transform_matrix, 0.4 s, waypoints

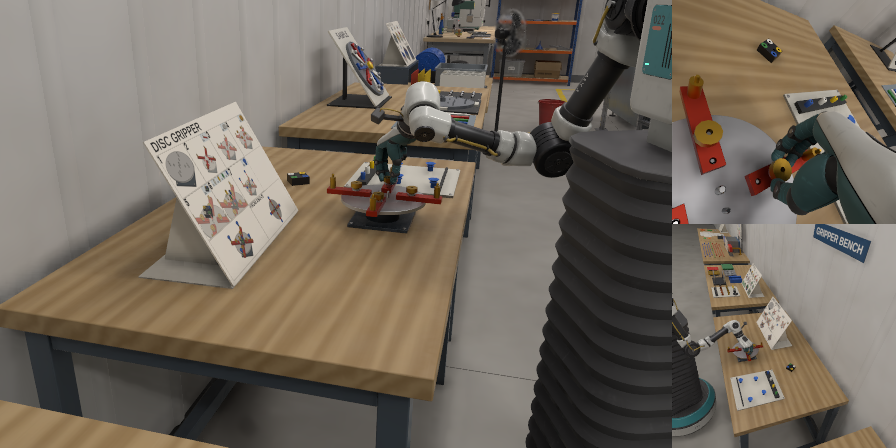R 426 -442 908, 1 2 -100, 34 -94 -1, 17, tips 12 31 123, 25 61 125, 5 63 125, -10 43 56, -22 42 51. Base. Camera 680 933 1327, -9 -93 -36, -100 9 1
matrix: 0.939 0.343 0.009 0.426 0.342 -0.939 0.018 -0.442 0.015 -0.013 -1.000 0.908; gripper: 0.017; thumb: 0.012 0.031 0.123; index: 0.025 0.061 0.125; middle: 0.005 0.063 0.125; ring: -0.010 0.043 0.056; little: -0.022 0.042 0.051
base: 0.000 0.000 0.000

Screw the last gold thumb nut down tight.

matrix: 0.996 -0.084 0.004 0.423 -0.084 -0.996 0.003 -0.443 0.004 -0.003 -1.000 0.910; gripper: 0.000; thumb: 0.021 0.058 0.112; index: 0.022 0.048 0.120; middle: 0.005 0.049 0.119; ring: -0.011 0.044 0.055; little: -0.021 0.041 0.052
base: 0.000 0.000 -0.001
